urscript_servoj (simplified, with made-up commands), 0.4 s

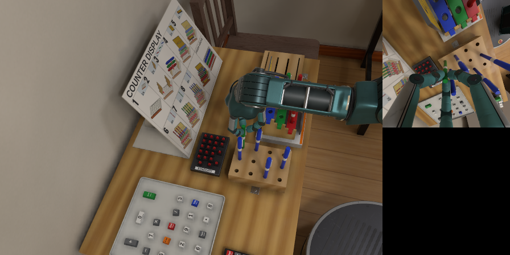R joints -21 22 70 -36 -74 -114, 529 107 145, 0 0 -100, -76 65 0, 9, tips 0 -13 152, 10 6 152, -12 7 152. Torso joints 829. Base. Camera 261 578 936, 40 -41 -82, -81 -58 -11
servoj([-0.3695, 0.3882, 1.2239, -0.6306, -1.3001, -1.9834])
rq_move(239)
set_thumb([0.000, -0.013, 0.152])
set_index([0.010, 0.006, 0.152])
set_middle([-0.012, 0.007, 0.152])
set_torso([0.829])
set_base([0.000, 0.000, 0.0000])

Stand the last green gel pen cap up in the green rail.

servoj([-0.3695, 0.3821, 1.3085, -0.6197, -1.3625, -2.0296])
rq_move(255)
set_thumb([0.000, 0.004, 0.144])
set_index([-0.008, -0.005, 0.139])
set_middle([0.009, -0.005, 0.139])
